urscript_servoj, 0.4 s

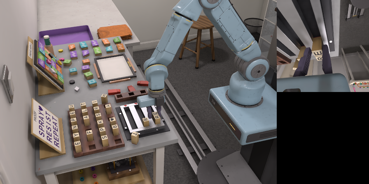R joints 3 31 11 118 -4 36 -99, 500 66 30, 0 14 -99, -100 -4 0, 28. Torso joints 504. Base. Camera 779 939 794, -18 -79 -58, -97 25 -3
servoj([0.0586, 0.5486, 0.1899, 2.0572, -0.0777, 0.6207, -1.7341])
rq_move(154)
set_torso([0.504])
set_base([0.000, 0.000, 0.0000])

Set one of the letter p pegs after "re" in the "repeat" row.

servoj([0.0694, 0.4907, 0.1967, 2.0097, -0.1131, 0.7445, -1.7610])
rq_move(144)
